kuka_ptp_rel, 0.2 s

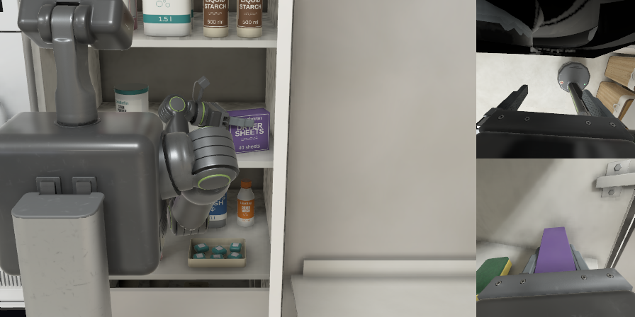R joints 45 -6 99 102 97 38, 597 -314 1327, 31 -92 -23, -95 -32 0, 49. L joints 1 144 138 -47 53 -147, 311 321 1309, 0 0 -100, 0 -100 0, 110. Torso joints 895. Camera -954 -269 1788, 94 -2 -35, -1 -100 1

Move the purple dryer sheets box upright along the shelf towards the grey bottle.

R: PTP_REL {A1 -0.07, A2 0.01, A3 -0.03, A4 -0.13, A5 -0.19, A6 -0.02}
R: GRIP(89.4)
